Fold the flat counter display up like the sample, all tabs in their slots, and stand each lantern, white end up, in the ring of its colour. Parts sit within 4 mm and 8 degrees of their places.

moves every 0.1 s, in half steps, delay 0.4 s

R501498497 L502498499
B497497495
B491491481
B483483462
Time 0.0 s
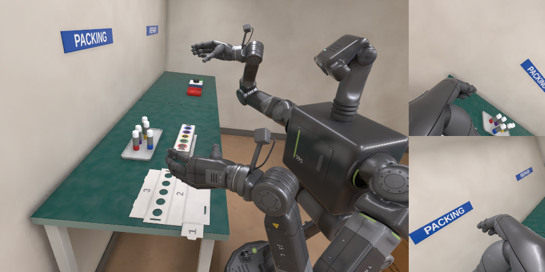C527 R497528486412534467457473586096t515488623i521606624m504606625r487607622l472604602e565578530 L501571366471516594595493530096t515512623i521394624m504394625r487393622l472396602e573631311

B475476447
R510498510 B470472439
B469472438
B473475444
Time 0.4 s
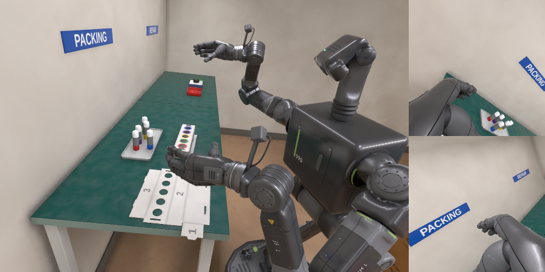C527 R501529491411535470460473588096t515488623i521606624m504606625r487607622l472604602e569578533 L501571372475516595596492527096t515512623i521394624m504394625r487393622l472396602e572631314

B479481456
B487488473
hold
L493502492
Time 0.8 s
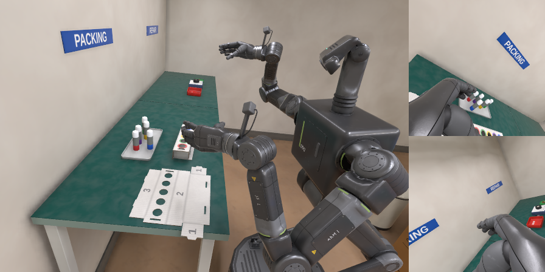C527 R530529527407534486476474594096t515488623i521606624m504606625r487607622l472604602e601578553 L508570409492517598599493509096t515512623i521394624m504394625r487393622l472396602e567631336

hold
hold
hold
hold
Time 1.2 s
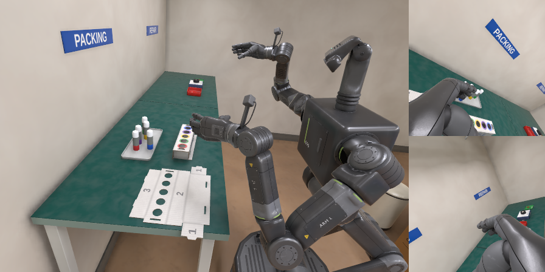C527 R542528537406534492482473595096t515488623i521606624m504606625r487607622l472604602e620577561 L513570421498516599600493503096t515512623i521394624m504394625r487393622l472396602e566631348

hold
hold
hold
hold
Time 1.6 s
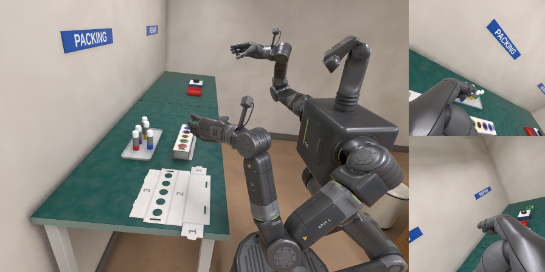C527 R541528536406535492482473595096t515488623i521606624m504606625r487607622l472604602e618578560 L511571420498516599600493503096t515512623i521394624m504394625r487393622l472396602e566631348

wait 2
Li498500500m500513500r500505501
Li496500500m500539491r500528499l501515506
Li495500500m501556468r501560478l505546502
Lm502545454r502558452l507563477
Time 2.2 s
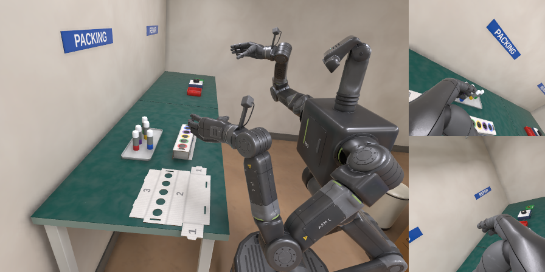C527 R541528536406535492482473595096t515488623i521606624m504606625r487607622l472604602e618578560 L512571420498516599600493503096t515512623i521394624m504394625r487393622l472396602e566631348

Li498500500m502522461r504532448l506546454
Lr502507468l503517460
Lr500500489l501501482
Lm500500498l500498495
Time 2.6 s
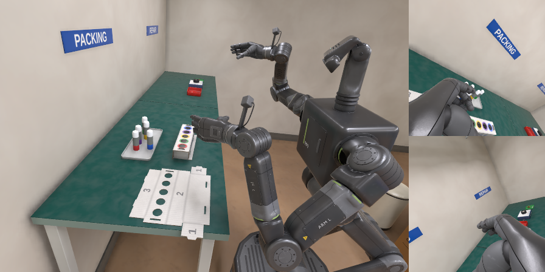C527 R541528536406535492482473595096t515488623i521606624m504606625r487607622l472604602e618578560 L512571420498516599600493503077t515512623i517395624m505445604r486442611l474430608e566631348

Lr500500499l500499497
Ri498500500m500487500r500495501 Ll500499497
Ri496500500m500461491r500472499l501485506
Ri495500500m501444468r501440477l505454502
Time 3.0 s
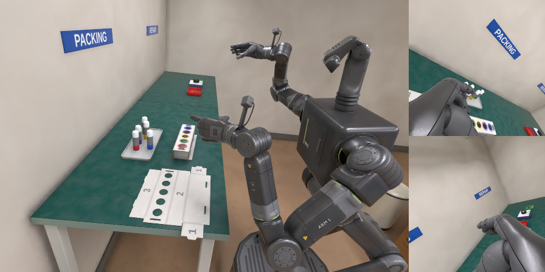C527 R541528536406535492482473595096t515488623i521606624m504606625r487607622l472604602e618578560 L512571420498516599600493503072t515512623i515394624m506457575r490460567l478461563e566631348

Rm502455454r502442452l507437477
Ri498500500m502478461r505468448l506454454
Rr502494469l504483458
Rr500500489l501499481
Rm500500498l500502495
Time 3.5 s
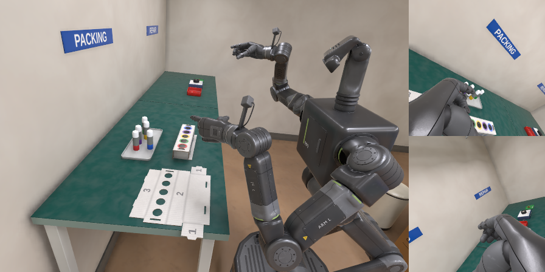C527 R541528536406534492482473595083t515488623i517606624m504565614r485572618l473584609e618578560 L512571420498516599600493503072t515512623i515394624m506456574r490460566l478460560e566631348

R491500491502496499500t500504501i500496501r500500499l501501497 L501502493498502501500t500496501i500504501
R466508480506484499500t500510501i500490501r500500499 L499508482492506507500t500490501i500509501
R439520461512470498500t500512501i500489501 L494518469486510512500t500489501i500511501
R415536442520458498500t500511500i500487496 L491526455477514517500t500489500i500513496
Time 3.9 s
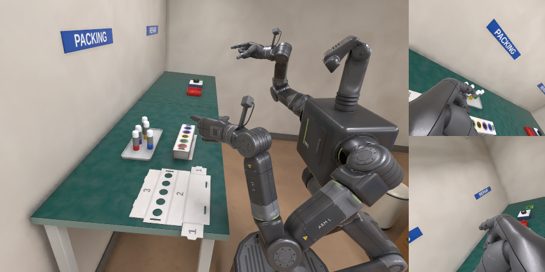C527 R541528536406535492482473595072t515488623i515605624m506543575r490540568l478538562e618578560 L512571420498516599600493503072t515512623i515394624m506456574r490460566l478460560e566631348

R407546428524452503500t500510494i500487488 L489534447472516520500t500490495i500513489
R409556415528450505500t500512487i501486483 L490534441470518524500t500488488i501514483
R417564409530452509500t501512483i501490487 L491538439470520524500t501488483i501511487
R426570404531452510500t501510488i500497494 L491538439470520524500t501491487i500503493
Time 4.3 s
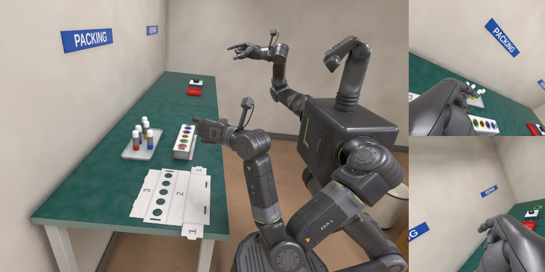C527 R535530533408536485473470592058t515497624i515596625m506544575r490540566l479539560e618579560 L512573417501521598600497500058t515503624i516404625m506456574r490460566l478460560e567631344

R434574402532450512500t500505494i500498499e497498499 L491538439468520525500t500495493i500502498
R440582401532448512500t499499501i500498500e485504497 L491538439468520525500t499500500
R448588403533448514500t500502499i501494499m500500498r500500498l500500499e471528493 L492538440468520525500t500497500i501505499m500500499r500500499l501500498
R455592403532448516500t500502499i500499500m500500499r499500500l500499500 L492540440467520523500t500498499i500501500m500500499l501500499
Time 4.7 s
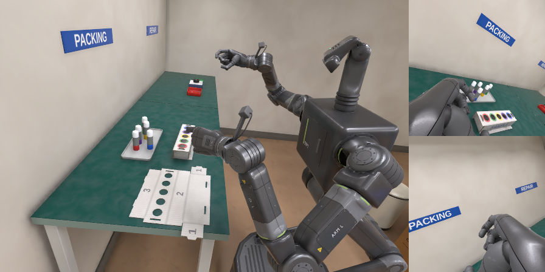C527 R518541517416539463447455572033t516513613i516577609m506544575r490540566l479539560e616584560 L510580407508540591599510487033t516488613i516423609m506456574r490460566l478460560e570627333

R461594405532450516500i500501500m500500501 L493538442468520525500t500495498i500503500m500500499r500500499l500500499
R470594409529454516500m500500501r500500501l500500501 L493538442468520525500t500500499i499498501m500500501r500500501
R479592413528458514500 L493540442468520525500m500500501r500500501
R488586422529464511500 L493540442468520525500l500500501
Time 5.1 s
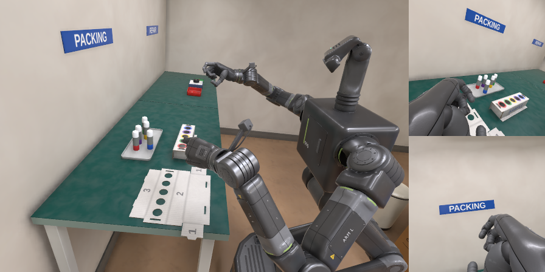C527 R507558498428543445432438540028t516516608i517574608m506544574r490540566l479539559e613586559 L508589394511560579593521471028t516483608i517425607m506456574r490460566l478460560e572624325

R494578428529470507500 L495538441468520525500
R497574433530476504500 L495540441468520525500
R500570434530478501500 L495540441468520525500
R502570430533478498500 L496542443468520525500
